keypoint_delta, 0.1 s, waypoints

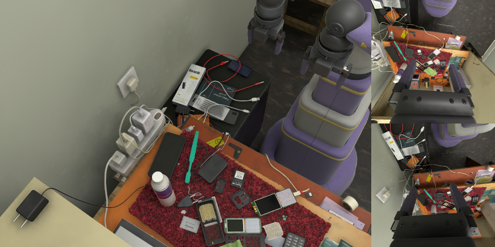R 136 810 650, 0 100 0, 83 0 -55, 68. L 230 702 468, 0 100 0, 83 0 -55, 68. Camera 1082, -8 88 46, 100 9 0

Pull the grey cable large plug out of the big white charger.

R500526500 L500526500
